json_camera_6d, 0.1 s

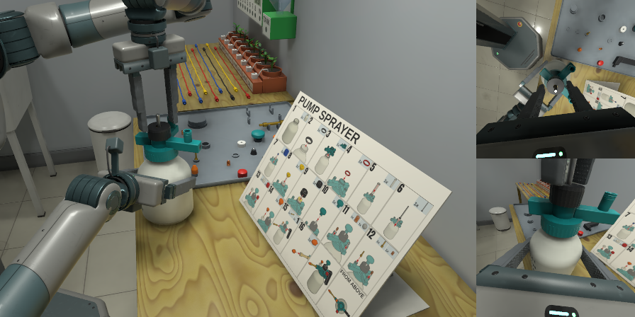R -165 44 905, 28 -9 96, 95 16 -27, 117. L -166 -79 829, 0 86 51, 80 -30 51, 57. Base. Camera 593, 0 -86 -51
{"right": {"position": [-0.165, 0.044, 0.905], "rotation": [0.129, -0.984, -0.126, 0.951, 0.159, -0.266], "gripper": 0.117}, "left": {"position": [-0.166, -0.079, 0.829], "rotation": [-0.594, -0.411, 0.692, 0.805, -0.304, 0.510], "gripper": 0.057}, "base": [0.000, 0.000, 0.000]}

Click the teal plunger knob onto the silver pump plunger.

{"right": {"position": [-0.165, 0.043, 0.905], "rotation": [0.131, -0.983, -0.127, 0.951, 0.161, -0.264], "gripper": 0.107}, "left": {"position": [-0.151, -0.123, 0.829], "rotation": [-0.662, -0.383, 0.644, 0.749, -0.338, 0.570], "gripper": 0.057}, "base": [0.000, 0.000, 0.000]}
